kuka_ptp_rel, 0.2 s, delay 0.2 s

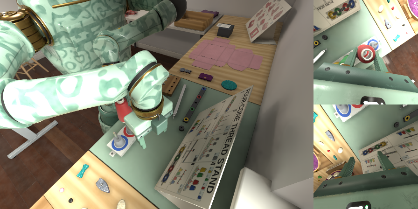R joints 98 41 -91 90 125 -108 -81, 530 -221 242, 0 1 -100, 26 97 1, 68. L joints 98 -8 -101 109 85 -86 103, 338 -161 210, 32 -32 -89, -71 -71 0, 47. Torso joints 331. Base. Camera 668 -369 604, -41 52 -75, 83 56 -6

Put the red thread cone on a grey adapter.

L: PTP_REL {A1 -1.57, A2 -0.26, A3 -1.30, A4 -0.60, A5 -2.07, A6 0.64, A7 0.03}
L: GRIP(38.4)
